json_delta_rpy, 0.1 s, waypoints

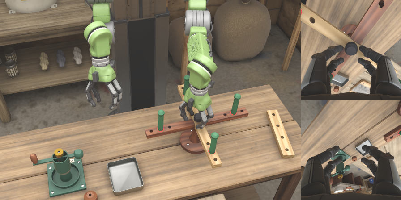R 423 -261 1002, 34 -6 -94, 58 80 16, 55, tips 19 -35 146, 18 36 147, -18 35 146, -18 -35 147. L 545 47 952, 0 0 -100, 84 54 0, 39, tips 19 28 147, 18 -27 147, -18 -27 146, -18 27 146. Base. Camera 1383 -349 2003, -67 18 -72, 26 97 0

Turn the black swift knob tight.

{"right": {"position": {"x": -0.1, "y": 0.6, "z": -0.4}, "grip": 0.43, "thumb": {"thumb_x": 0.0, "thumb_y": -0.3, "thumb_z": 0.0}, "index": {"index_x": 0.0, "index_y": -0.1, "index_z": 0.1}, "middle": {"middle_x": 0.0, "middle_y": 0.6, "middle_z": -0.1}, "ring": {"ring_x": 0.0, "ring_y": -0.6, "ring_z": -0.1}}, "left": {"position": {"x": 8.3, "y": 14.2, "z": 0.3}, "rotation": {"roll": 0.1, "pitch": 0.0, "yaw": 55.3}, "thumb": {"thumb_x": 0.0, "thumb_y": 0.5, "thumb_z": -0.1}, "index": {"index_x": 0.0, "index_y": 0.3, "index_z": 0.0}, "middle": {"middle_x": 0.0, "middle_y": 1.1, "middle_z": 0.1}, "ring": {"ring_x": 0.0, "ring_y": -1.2, "ring_z": -0.1}}, "base": {"forward": -0.2, "left": 0.2, "turn_left": 0.0}}
